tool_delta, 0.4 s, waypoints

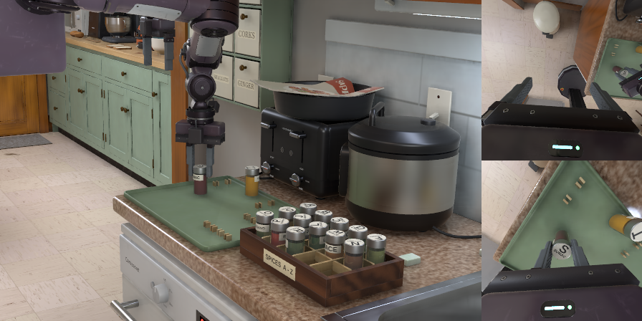R -91 463 1664, 0 100 0, 97 0 -24, 34. L -218 236 1912, 0 100 0, 55 0 -83, 110. Base. Camera 527, 0 25 97, 100 -1 0

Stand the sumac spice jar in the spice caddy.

R498501501500500500489 L500500500500500500500 B500500500
